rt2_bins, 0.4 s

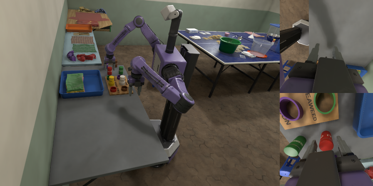R 501 -278 841, 0 0 -100, 98 18 0, 68. L 330 328 992, 0 0 -100, 98 18 0, 47. Base. Camera 471 1236 1632, -16 -81 -57, -99 11 11

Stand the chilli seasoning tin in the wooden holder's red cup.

0 128 127 125 128 128 128 70 128 128 128 128 128 128 127 128 128 128
